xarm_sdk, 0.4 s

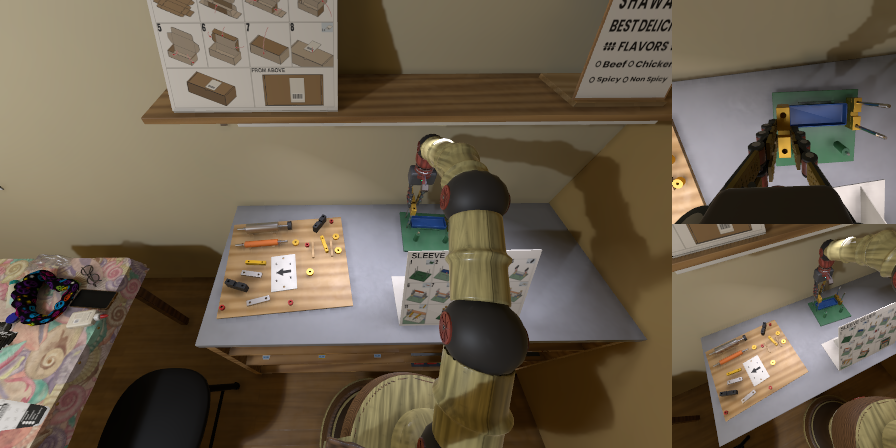R 826 50 164, 7 -4 -100, 15 -99 5, 20. Base. Camera 57 209 932, 60 14 -79, 22 -98 0
arm.set_servo_cartesian([826.3, 50.3, 163.6, 177.0, -3.6, 8.7])
arm.set_gripper_position(127)
base.move(0.0, 0.0, 0.0)

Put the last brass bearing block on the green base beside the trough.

arm.set_servo_cartesian([827.7, 48.5, 136.4, 179.3, -1.0, 8.7])
arm.set_gripper_position(1)
base.move(0.2, 0.0, 0.0)
